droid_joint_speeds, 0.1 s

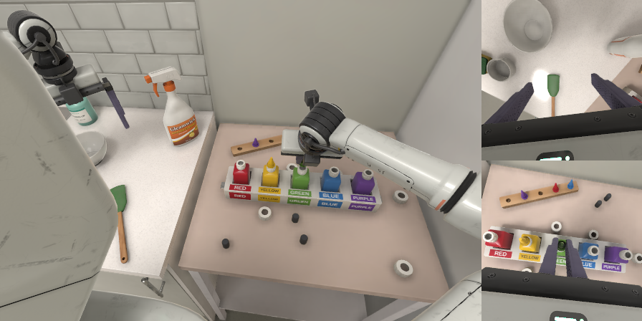R joints 111 56 -108 107 -102 69 -125, 562 -278 1011, 47 -1 -88, -2 -100 0, 17. L joints 110 38 -92 73 -78 104 -104, 537 261 1098, 0 0 -100, 64 -77 0, 128. Torso joints 369. Base. Camera 98 -192 1538, 64 12 -76, 12 -99 -6

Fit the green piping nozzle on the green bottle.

[-0.08, 0.00, -0.03, 0.01, -0.09, -0.07, 0.04, 0.92, 0.00, 0.00, 0.00, 0.00, 0.00, 0.00, 0.00, 0.00, 0.000, 0.000, 0.000, 0.00]
